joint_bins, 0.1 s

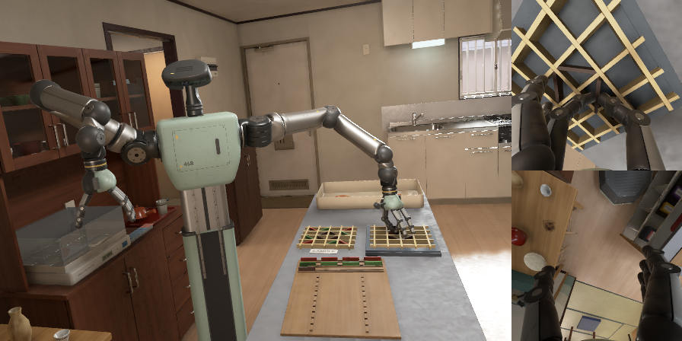R joints -23 134 30 120 -68 33 57, 444 -326 357, 0 0 -100, 0 100 0, 126, tips 0 -75 145, 23 74 147, 0 74 147, -23 74 147. L joints 72 107 -110 83 -47 12 85, 214 731 50, 11 0 -99, -96 -28 -11, 0, tips 0 10 144, 23 -78 145, 0 -7 146, -23 -78 145. Torso joints 832. Base. Camera 1659 -128 687, -96 20 -20, 23 97 -11

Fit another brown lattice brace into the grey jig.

128 128 128 128 128 128 128 255 128 128 128 128 128 128 128 128 128 128 128 128 128 127 127 129 128 126 129 0 128 128 128 128 128 128 128 128 128 128 128 128 128 128 128 128
